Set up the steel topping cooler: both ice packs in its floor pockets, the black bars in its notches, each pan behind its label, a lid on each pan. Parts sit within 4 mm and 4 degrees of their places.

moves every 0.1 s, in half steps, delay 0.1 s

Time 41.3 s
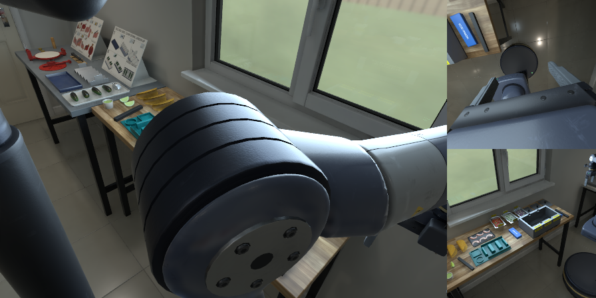C536 R579599310500600501576501435110e502531278

hold
B500502500
B501506499
B503513499
B504520498
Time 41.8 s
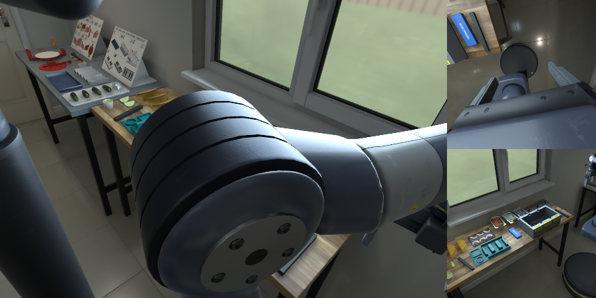C536 R578598311500600501576501435110e501531279

B505526498
B506532497
B508537496
B509542496
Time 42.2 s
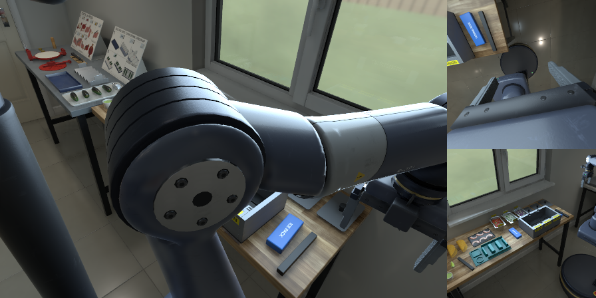C536 R570599320500600501575501434110e494531288

B510548496
B510553495
B511557494
B512560494
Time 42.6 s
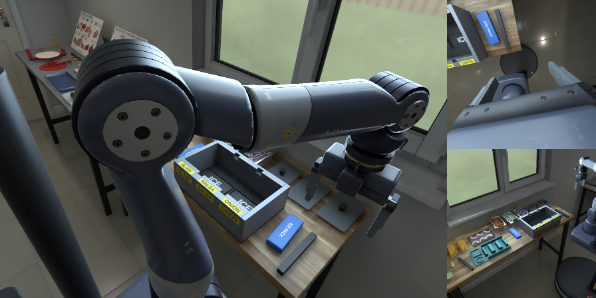C536 R558599337500600501574501433110e482531304

B513564494
B514567494
B514568494
B514570494
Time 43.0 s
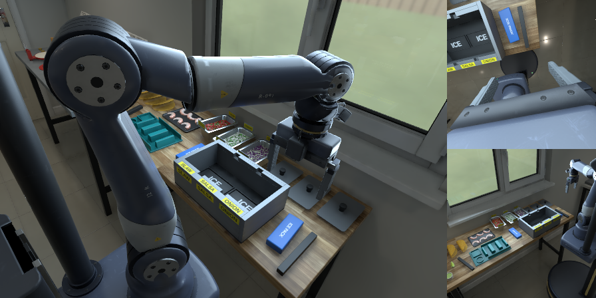C536 R541599359500600501573501432110e465531327

B514570493
B514571493
B514569494
B514570494
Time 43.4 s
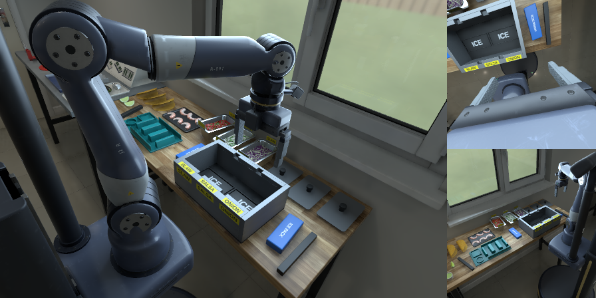C536 R524599383500600501572501430110e447531353

B514568493
B513565494
B513564494
B512559494
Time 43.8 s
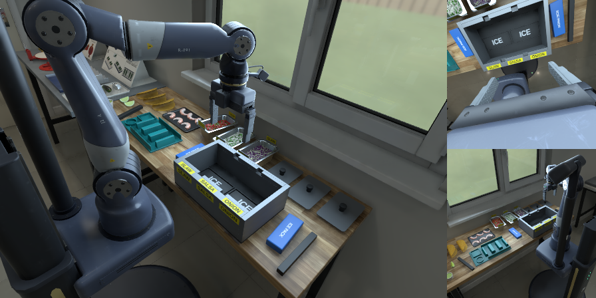C536 R507599407500600501570501429110e430531378

B511554495
B511551495
B510547496
B508542496
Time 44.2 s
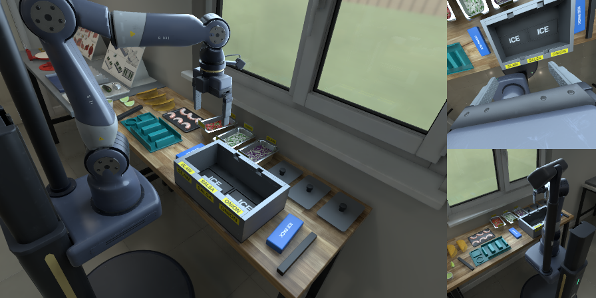C536 R495598426500600501569501428110e417531399

B507536497
B506530497
B505523498
B503518498
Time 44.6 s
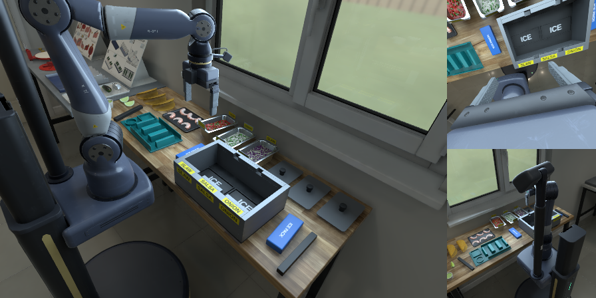C536 R487598438500600501568501427110e408531413

R502500498 B502511499
hold
hold
hold
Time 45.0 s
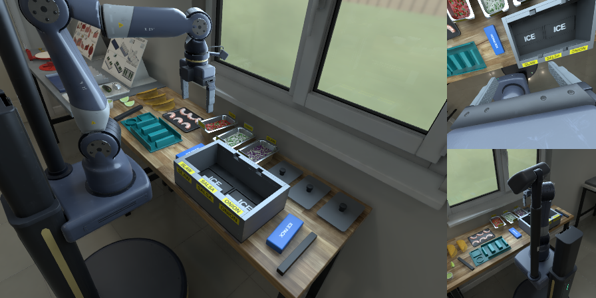C536 R485599441500600501568501427110e405531418

hold
hold
R497512519500500500470
R494528539
R492544560
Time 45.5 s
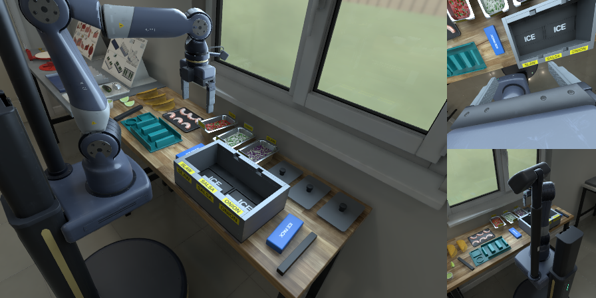C536 R485600443500600501568501427105e405531418

R488556575
R487566581500498500500
R486572579
R488580573
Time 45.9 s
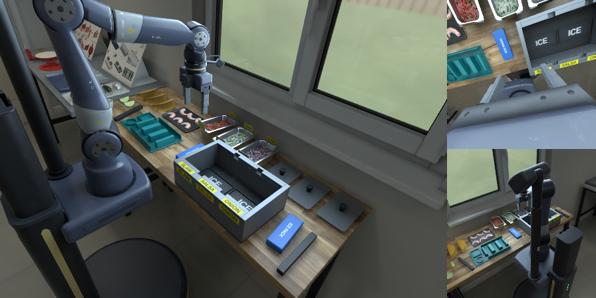C536 R482612458500600500569500427080e412530419

R490586564
R492590550
R493588534
R497568517
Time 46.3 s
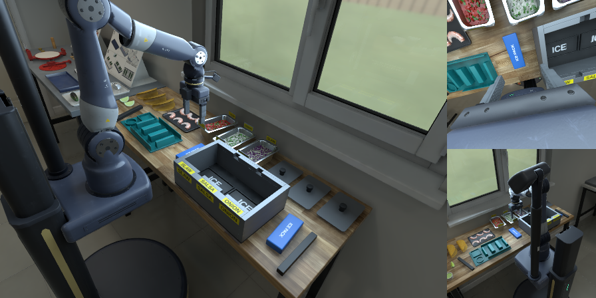C536 R480630472499600500569500427080e423531427

R499544506
R500522500
hold
R500498498500498498500
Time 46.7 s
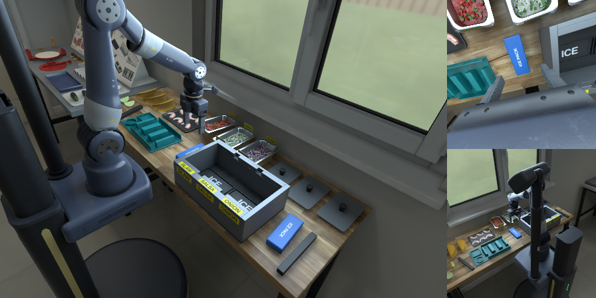C536 R479641475499600500569500427080e428532432

hold
R500500500500500500500
hold
hold
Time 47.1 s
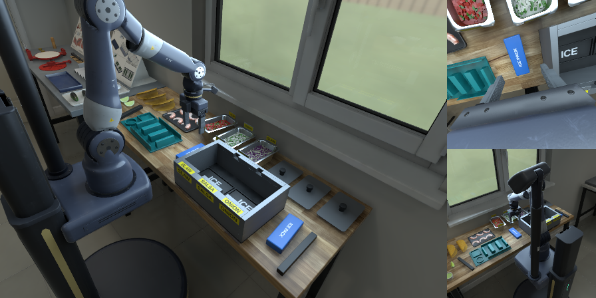C536 R479641475500600500569500428080e428532432

hold
hold
R498522500500500500496
R496548503
R495570507
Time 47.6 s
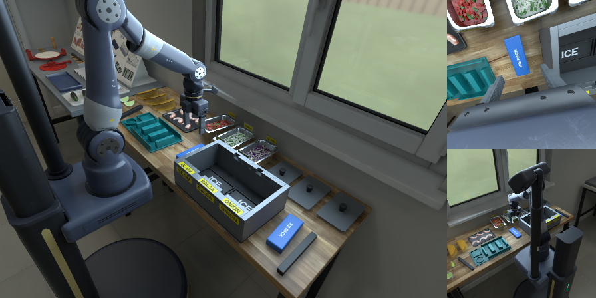C536 R479643475500600500569500428078e429532433

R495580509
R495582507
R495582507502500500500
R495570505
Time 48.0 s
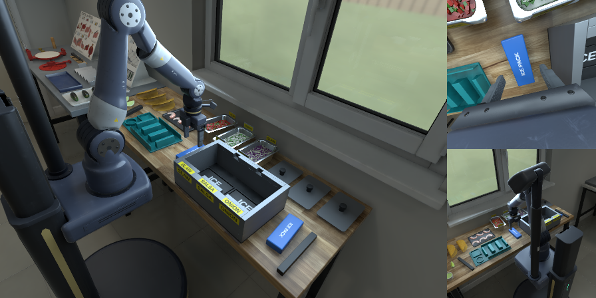C536 R478660477500600499569500427076e439536442

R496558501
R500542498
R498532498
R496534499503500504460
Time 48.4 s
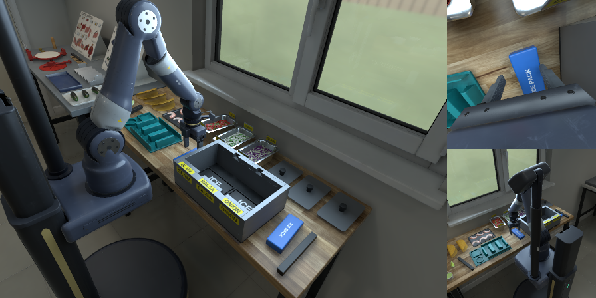C536 R478671478501600499569499427075e446541449

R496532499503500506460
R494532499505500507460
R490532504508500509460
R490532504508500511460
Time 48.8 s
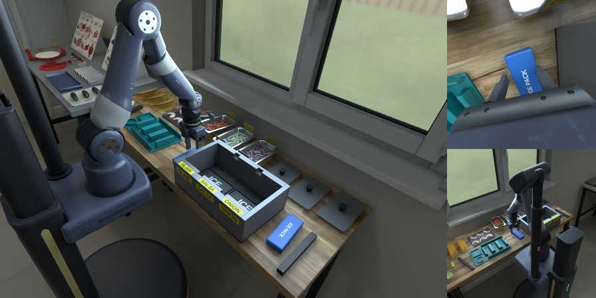C536 R479672477505600496569494427056e446541449

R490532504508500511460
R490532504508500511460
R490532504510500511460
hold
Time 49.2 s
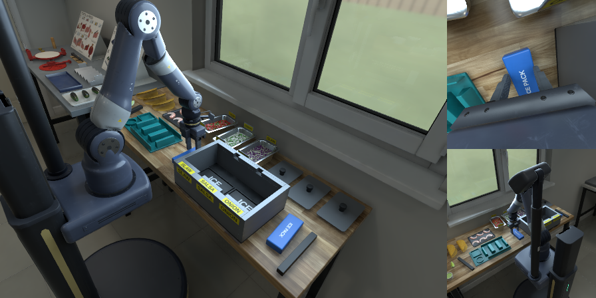C536 R479671477504600496569494427050e446541449

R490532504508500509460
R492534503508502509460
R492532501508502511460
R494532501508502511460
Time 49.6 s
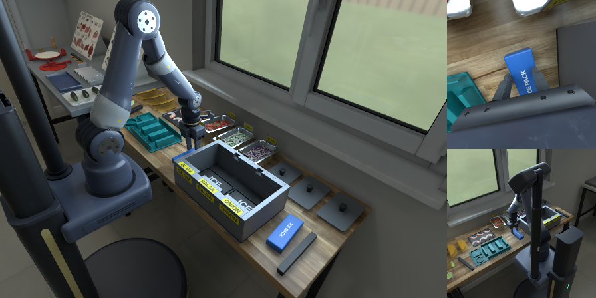C536 R478671477505600497569494428043e445541450

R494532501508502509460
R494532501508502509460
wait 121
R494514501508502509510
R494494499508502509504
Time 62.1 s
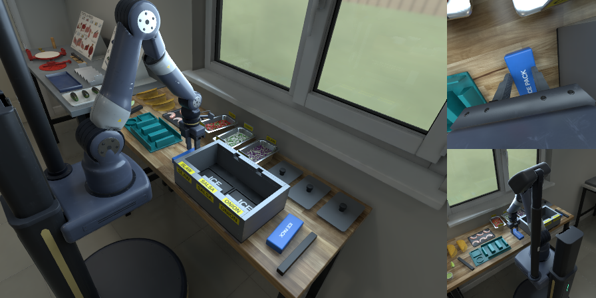C536 R478671477504600497569495428043e445541449

R495474497
R497452492505500505533
R493440483
R490436477
